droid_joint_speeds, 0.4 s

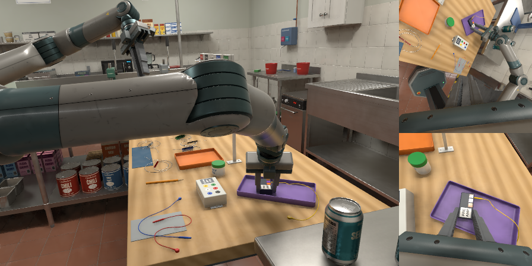R joints 99 48 -129 72 121 -33 154, 784 -406 23, 42 28 -86, 56 -83 0, 39. L joints 106 19 -81 70 -48 88 59, 623 -32 402, -25 -56 -79, 9 -82 56, 17. Torso joints 711. Camera 66 -807 479, 69 66 -30, 68 -73 -6

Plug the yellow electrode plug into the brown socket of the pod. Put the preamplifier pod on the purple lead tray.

[-0.01, 0.00, 0.01, 0.00, 0.01, 0.00, -0.01, 0.55, 0.00, 0.00, 0.00, 0.00, 0.00, 0.00, 0.00, 0.87, 0.000]
